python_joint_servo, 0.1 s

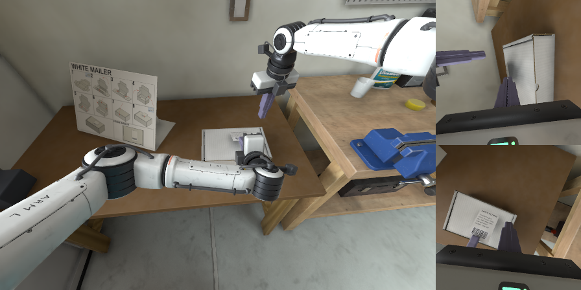R joints 103 17 -119 54 113 -70 15, 644 -167 177, 14 4 -99, 29 -96 0, 0. L joints 64 -5 -97 86 3 -93 9, 550 -90 136, 88 5 -47, -47 -3 -88, 0. Torso joints 388. Base. Head 0 49. Camera 148 -1 574, 66 0 -75, -1 -100 0
right.servo_j([1.794, 0.291, -2.084, 0.938, 1.977, -1.215, 0.254])
right.gripper.move(0.000)
left.servo_j([1.124, -0.082, -1.697, 1.509, 0.058, -1.630, 0.158])
left.gripper.move(0.000)
torso.move(0.388)
base.move(0.000, 0.000, 0.000)
head.move(-0.007, 0.853)

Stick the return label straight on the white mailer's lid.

right.servo_j([1.782, 0.272, -2.081, 0.927, 1.973, -1.210, 0.265])
left.servo_j([1.102, -0.086, -1.713, 1.488, 0.040, -1.613, 0.173])
head.move(-0.008, 0.853)
